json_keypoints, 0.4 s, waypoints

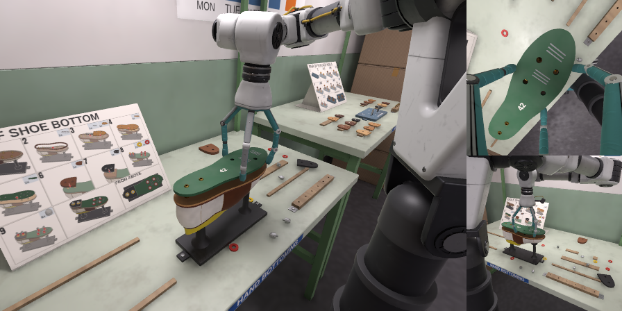R 285 -216 192, 3 0 -100, -86 50 -2, 116, tips 0 -66 199, 56 31 199, -56 31 200. Base. Camera 257 318 482, 10 -89 -45, -99 -14 5
{"arm": {"points": [282.1, -216.3, 312.0, 344.2, -250.0, 193.5, 226.4, -181.5, 190.6], "thumb": [0.0, -66.3, 199.1], "index": [55.7, 31.0, 199.5], "middle": [-55.7, 30.8, 199.5]}, "base": [0.0, 0.0, 0.000]}

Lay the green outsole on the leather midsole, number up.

{"arm": {"points": [281.7, -216.3, 305.1, 338.1, -246.2, 186.5, 232.4, -184.8, 183.8], "thumb": [0.0, -57.8, 199.7], "index": [51.8, 26.1, 200.5], "middle": [-51.0, 25.3, 199.6]}}
